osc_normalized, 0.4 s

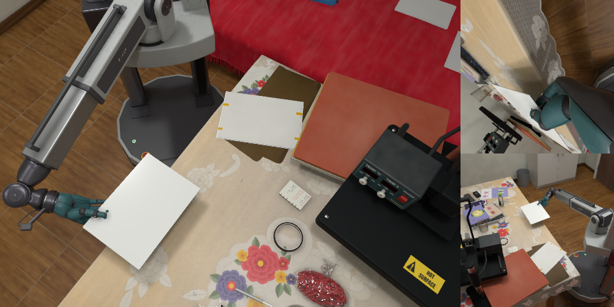R 670 -208 83, 28 92 26, 13 24 -96, 0, tips 16 44 121, 20 55 121, 2 54 122, -12 53 118, -28 53 107. Camera 1015 82 1014, -44 10 -89, 20 98 0

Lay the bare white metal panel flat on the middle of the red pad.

[-0.072, 0.455, 0.171, -0.005, 0.006, 0.034, 0.99, 0.000, 0.000, 0.000, 0.000, 0.000, 0.000, 0.000, 0.000, 0.000, 0.000, 0.000, 0.000, 0.000, 0.000, 0.000]
